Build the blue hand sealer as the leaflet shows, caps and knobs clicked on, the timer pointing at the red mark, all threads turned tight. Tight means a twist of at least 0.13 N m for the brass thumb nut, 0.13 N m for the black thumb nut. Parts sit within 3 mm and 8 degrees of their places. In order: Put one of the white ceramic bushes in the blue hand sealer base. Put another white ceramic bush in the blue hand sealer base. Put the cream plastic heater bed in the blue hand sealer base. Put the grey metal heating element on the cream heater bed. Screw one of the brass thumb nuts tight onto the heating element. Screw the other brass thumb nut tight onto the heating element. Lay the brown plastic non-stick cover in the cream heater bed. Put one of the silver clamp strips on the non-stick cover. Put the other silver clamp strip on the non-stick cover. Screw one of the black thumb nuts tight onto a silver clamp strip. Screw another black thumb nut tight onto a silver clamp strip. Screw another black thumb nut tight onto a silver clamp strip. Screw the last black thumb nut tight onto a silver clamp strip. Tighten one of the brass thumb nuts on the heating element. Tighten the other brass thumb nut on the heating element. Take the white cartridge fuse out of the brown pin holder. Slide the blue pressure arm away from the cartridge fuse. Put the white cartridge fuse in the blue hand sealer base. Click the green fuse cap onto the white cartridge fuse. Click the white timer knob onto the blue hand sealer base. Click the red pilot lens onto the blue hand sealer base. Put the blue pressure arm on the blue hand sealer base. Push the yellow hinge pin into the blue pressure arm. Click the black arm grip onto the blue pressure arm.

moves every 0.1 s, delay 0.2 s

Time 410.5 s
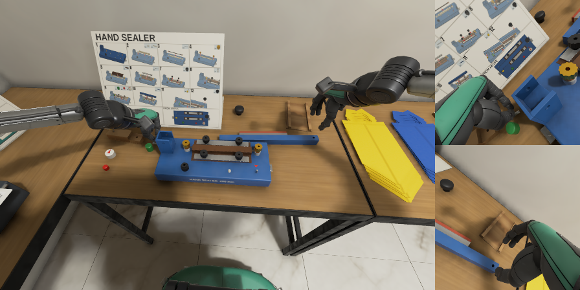C552 R577600352500600500505500600046t515517624i524577625m507578625r490540566l478540559e621527259 L449616349500600499468499405000t515459624i517447626m506457568r491459560l479460555e384538270 E504543

hold
L499502502
L498504503
L497506503
L498506502501500500500t500497499
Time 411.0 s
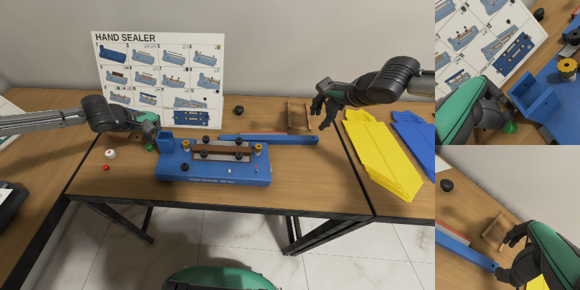C552 R577599352500600500505500600046t515517624i524577625m507578625r490540566l478540559e621527259 L449618349500600500468500405000t515459624i517447626m506457568r491459560l479460555e384538271 E504543

L499506501e502499503
L500506501
L500505501i500504499
L500505500
